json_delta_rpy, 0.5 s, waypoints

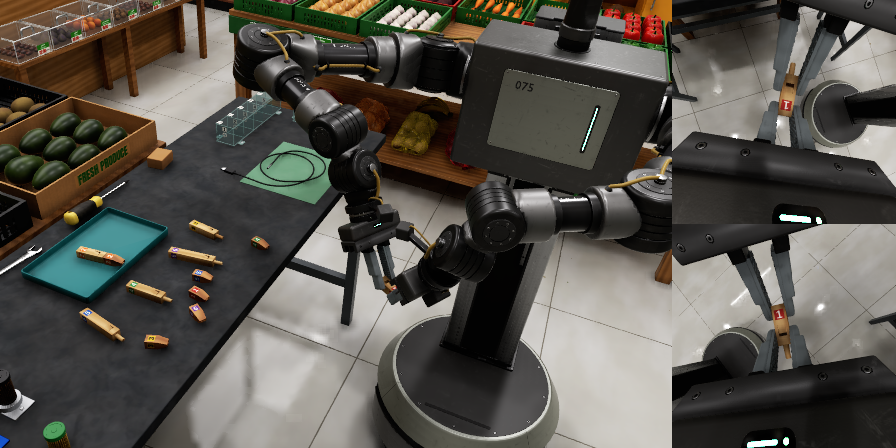R 484 -194 119, 28 48 -83, 87 -50 0, 17. L 505 -157 116, -27 -47 -84, -87 50 0, 17. Camera 1297 1 843, -76 -28 -59, -39 92 7

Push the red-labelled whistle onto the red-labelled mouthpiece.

{"right": {"position": {"x": -6.3, "y": -11.3, "z": 2.1}, "rotation": {"roll": -0.1, "pitch": 0.0, "yaw": 0.0}, "grip": 0.25}, "left": {"position": {"x": -0.3, "y": -0.5, "z": 0.3}, "rotation": {"roll": -0.1, "pitch": 0.0, "yaw": 0.0}, "grip": 0.00}}
